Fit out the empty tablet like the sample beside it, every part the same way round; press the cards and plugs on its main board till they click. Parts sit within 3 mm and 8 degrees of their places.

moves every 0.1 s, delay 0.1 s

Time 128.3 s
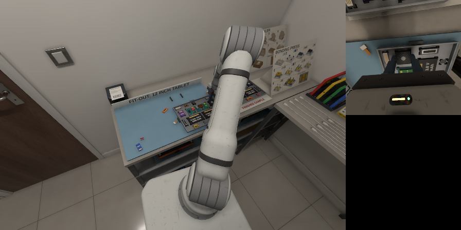C551 R566669413500600500542500409039e548546348 E483552

hold
R500500500500500500510
R500500500500500500505
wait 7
R501499500
hold
hold
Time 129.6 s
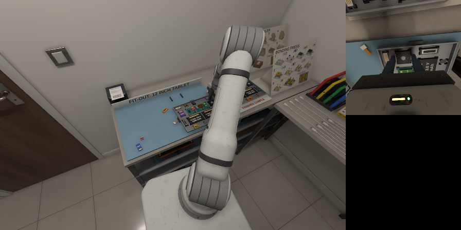C551 R566669413500600500542500409044e548546348 E483552

hold
R500491499
R499484501500499500488
R499482508500496500500
R498487519500491500482
R497494534500485500500
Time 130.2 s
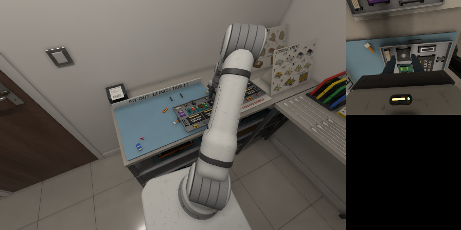C551 R566664414500600500544500410039e548544346 E483552

R496499545500480500500
R496505549500478500500
R497509546500479500500
R497511534500484500500
R498510523501490500500
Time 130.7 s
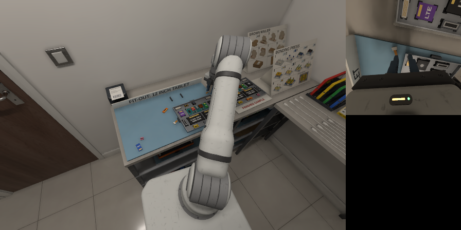C551 R564664434500600499570500428026e547557357 E483552

R499506511501495500500
hold
hold
hold
hold
R501505500500501500500
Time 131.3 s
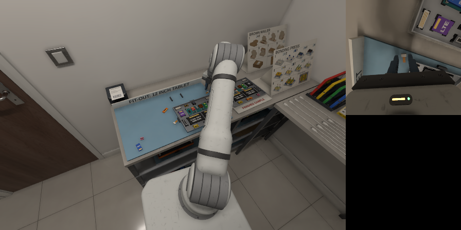C551 R563667440500600500576500436026e547563361 E483552

R501510500
R501511500500501500500
R501507500
hold
hold
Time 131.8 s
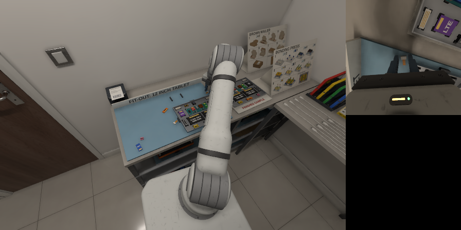C551 R563670440500600500576500435026e547565361 E483552

R500499500500500500484
hold
hold
hold
hold
hold
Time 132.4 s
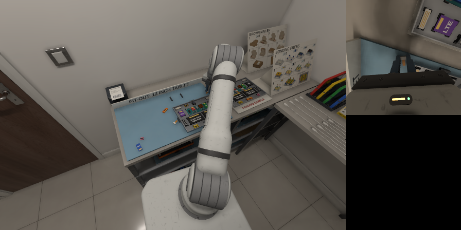C551 R564671440500600500576500435015e547565362 E483552

R500500500500500500495
R500500500500500500504
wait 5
R500487499
R499476498500499500500
R497474493500495500500
R494483485500488500500
R490491474500479500500
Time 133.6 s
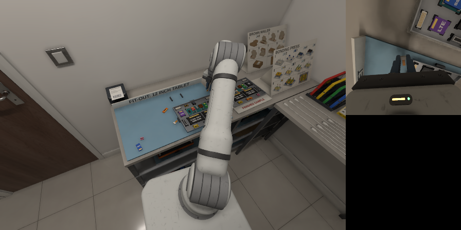C551 R563664439500600500577500436015e546560359 E483552

R487495464500471500500
R484499455499466500500
R483500452499462500500
R482501451500461500500
R482501452500461500500
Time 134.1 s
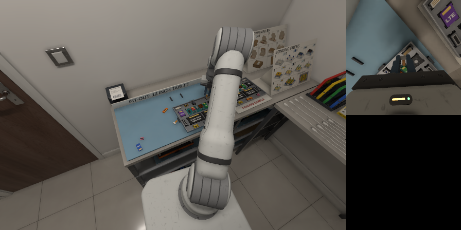C551 R557662421500600500598500481015e543546349 E483552

R483504455499465500500
R486507462499469500500
R490510472499477500500
R494509482500485500500
R497506491500493500500
